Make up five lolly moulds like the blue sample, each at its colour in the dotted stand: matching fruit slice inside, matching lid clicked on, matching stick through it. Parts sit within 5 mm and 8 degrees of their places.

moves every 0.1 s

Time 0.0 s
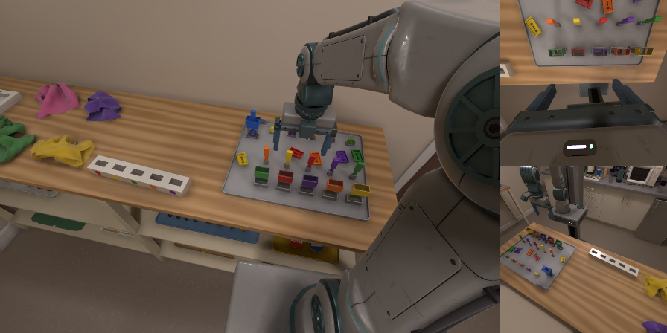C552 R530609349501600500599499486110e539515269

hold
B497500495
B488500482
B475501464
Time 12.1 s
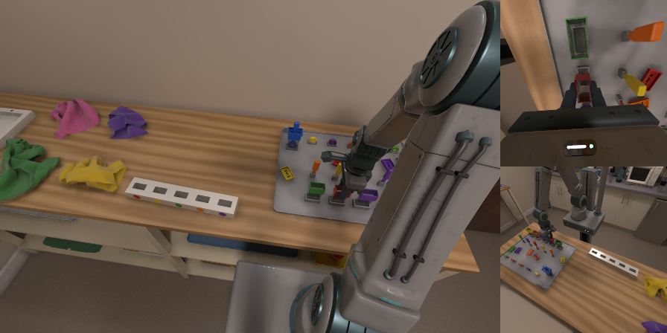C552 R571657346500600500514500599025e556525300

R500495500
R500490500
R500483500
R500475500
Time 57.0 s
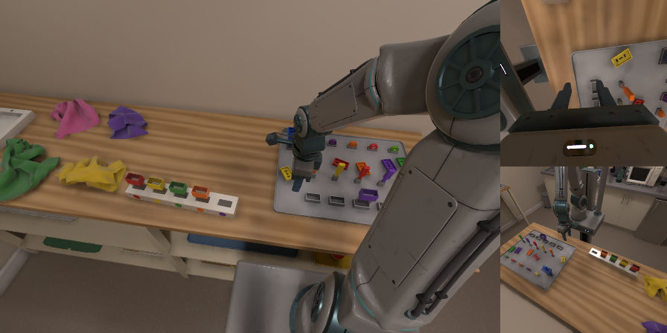C552 R535638344500600500518500598048e547518283

R553497499
R553496499
R553496499
R553497499500499499500
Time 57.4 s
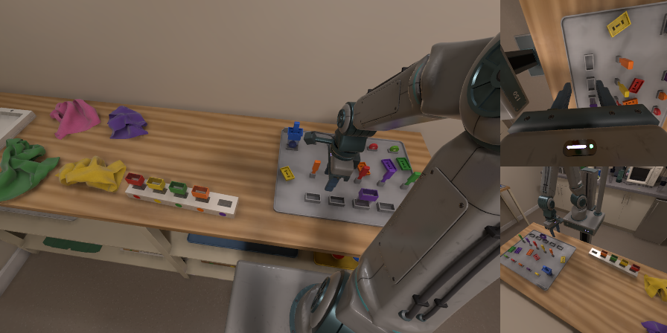C552 R558637343499600500517500599048e552517281

R553498499
R553499499
R552501499
R546507499
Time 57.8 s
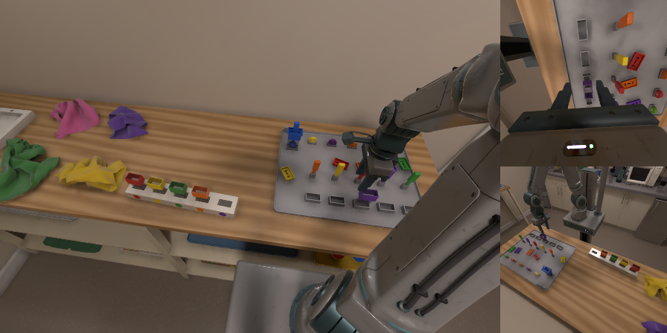C552 R581636343500600500516500599048e560519282

R537513499
R521517500
R507519500
R500515500
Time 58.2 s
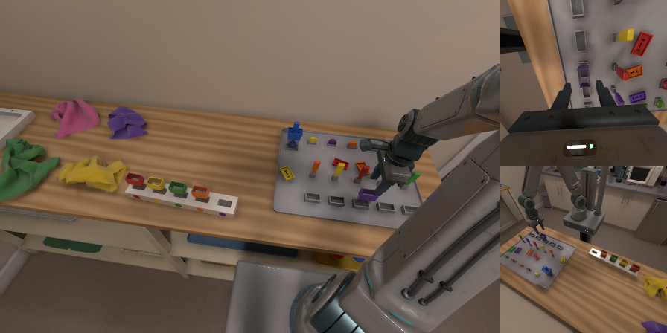C552 R591643343500600500516500599048e567522286

R499509500
hold
hold
hold
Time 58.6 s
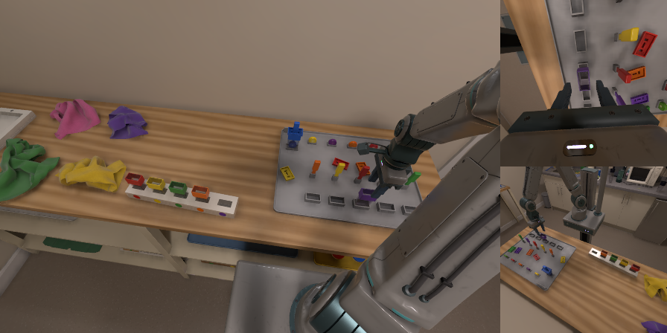C552 R591645343500600500516500599048e568523288

R500507500500499500500
R501515500
R501522500500499500500
R500524500
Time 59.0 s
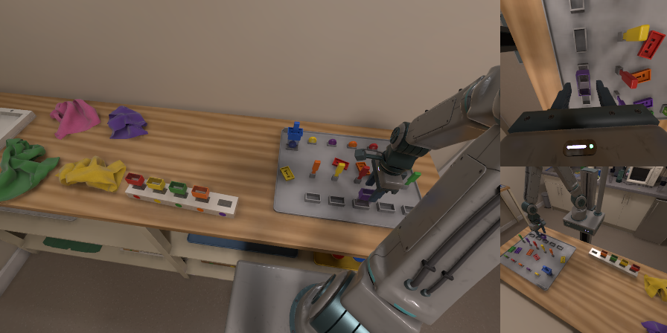C552 R591652343500600500515500599048e571525291

R500519499
R500512500
R500505500
hold
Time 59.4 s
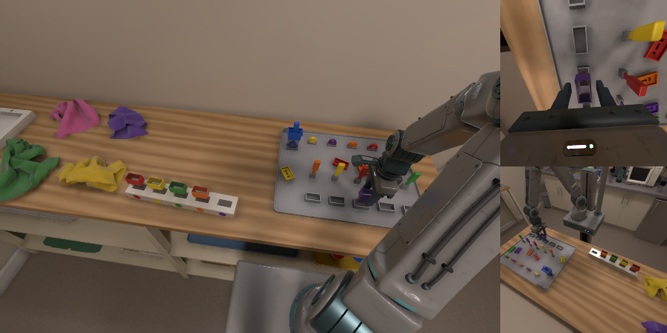C552 R591657343500600500515500599048e574528295

hold
R500500500500499500460
R500500500500499500460
R500500500500500500460
R500500500500500500490
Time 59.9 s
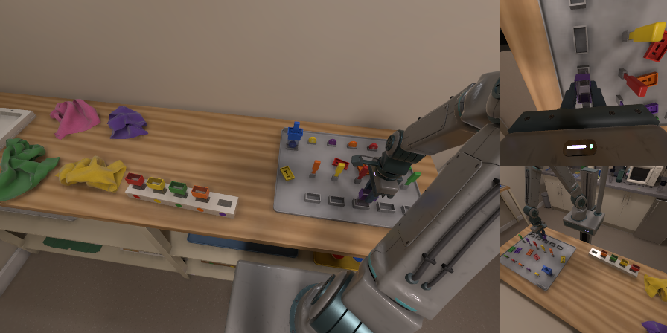C552 R591657343500600500514500599025e574528295

R500500500500500500490
R500500500500500500490
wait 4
R500496500
R500490500
R500482500
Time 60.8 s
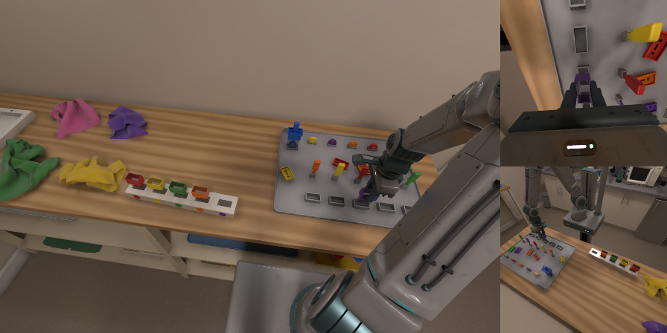C552 R591655343500600500514500599025e573527293

R497477500
R481476500
R464478500
R451483499500501500500
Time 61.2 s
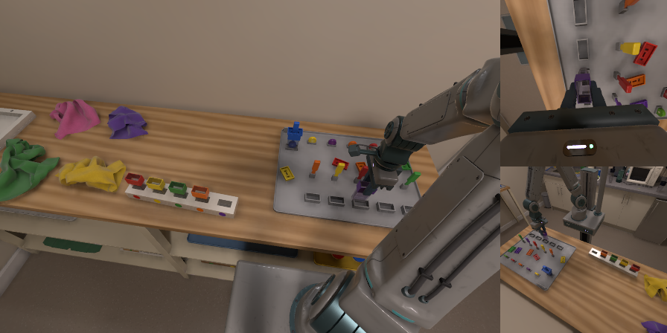C552 R583645343500600500514500599025e565522287

R446489499
R445493499
R445494499500501501500
R445495499
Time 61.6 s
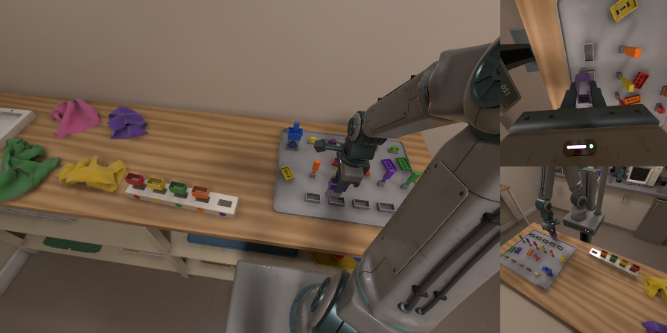C552 R560642342500600500515500599025e554518283

R445495499499501501500
R444496499
R444496500
R445496499500501500500
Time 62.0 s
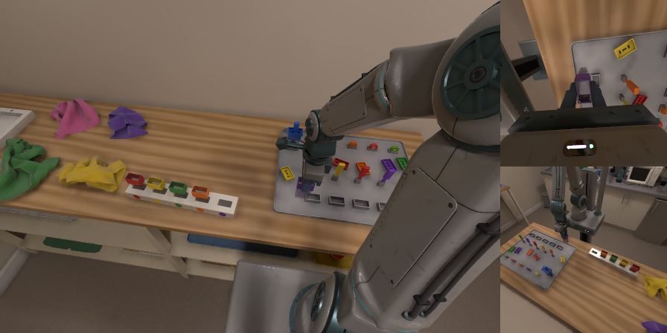C552 R536640342500600500516500599025e546518283

R445495499
R445496499500501501500
R445496499
R445496499499501501500
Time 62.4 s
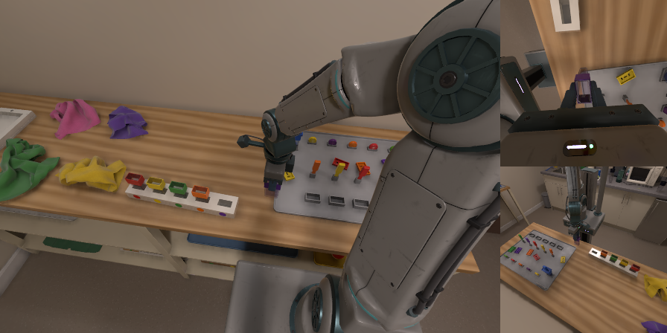C552 R512638341500600500518500598025e540518286

R444497499e489506518
R444499500e487508521
R447501499500501500500e484509521
R453506499
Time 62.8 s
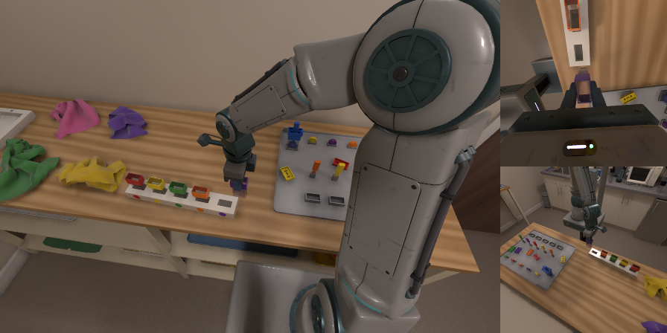C552 R488637341500600499519501598025e534521294

R462512499
R479516500
R493517500
R500513499
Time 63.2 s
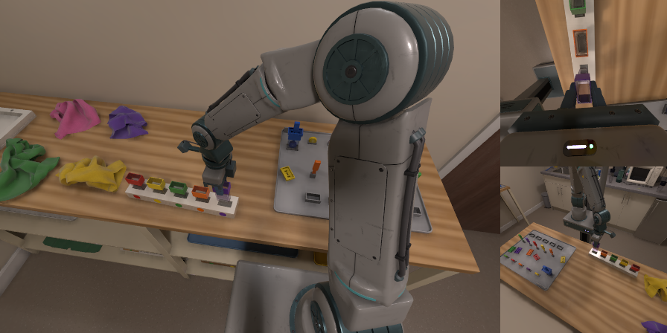C552 R477643341500600499520501598025e529526302

R501507500
R501503500
hold
R500501500
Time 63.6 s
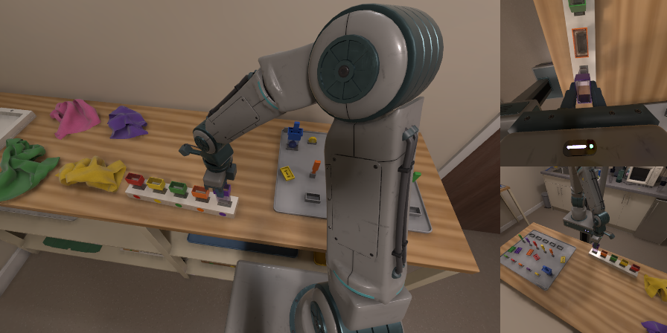C552 R478646341500600499520501598025e528526303

hold
hold
hold
R501505500
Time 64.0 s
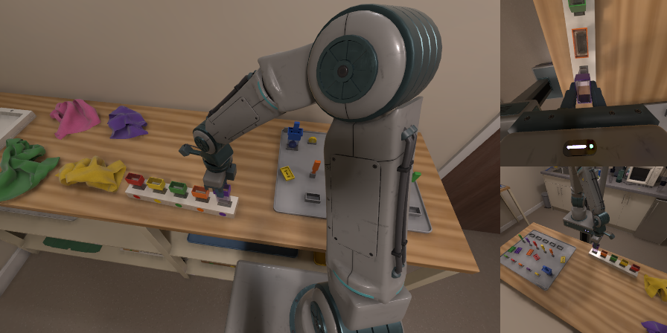C552 R477646341500600500520501598025e528527304

R502511500
R502517500
R501519500
R500518500
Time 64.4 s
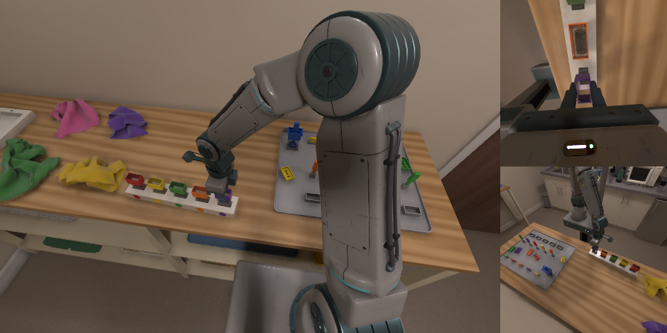C552 R478653341500600499520501598025e526529307

R500515500
R500508500
R500503500
hold
hold
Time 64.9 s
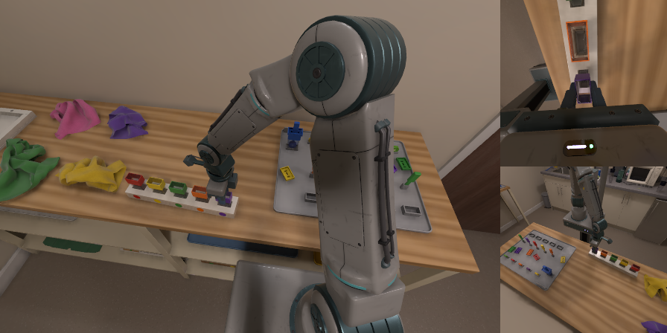C552 R478656341500600500520500598025e524531310

R500501500500500500523
hold
hold
hold
hold
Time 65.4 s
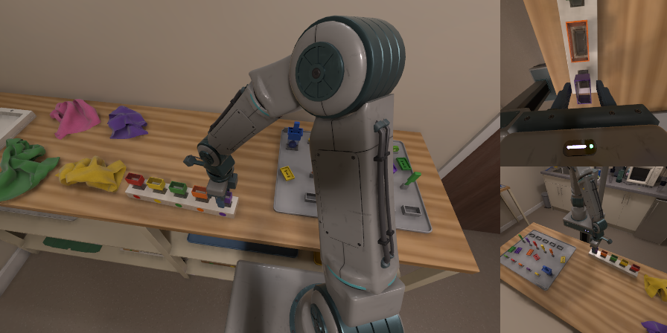C552 R478657341500600500520500598048e524531310

hold
R500495500
R500490500
R500484500
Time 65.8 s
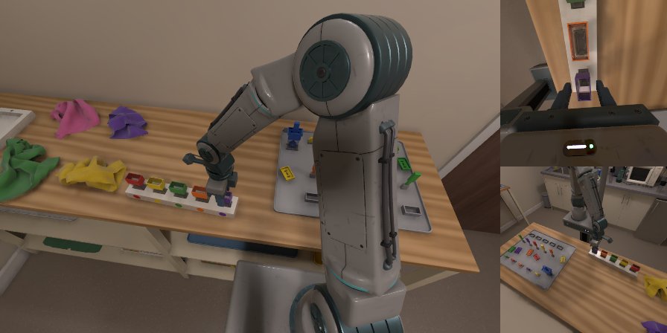C552 R478654341500600500520500598048e525530309

R503479502
R517478508500502500500
R533481515500504500492
R544487520500508500500
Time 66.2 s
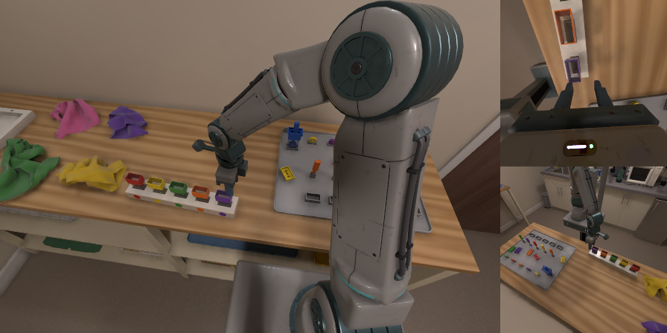C552 R487645346500600500524500597040e531526303

R548493522499513500500
R549498523500515500500
R550499523500516500500
R550500522500517500500
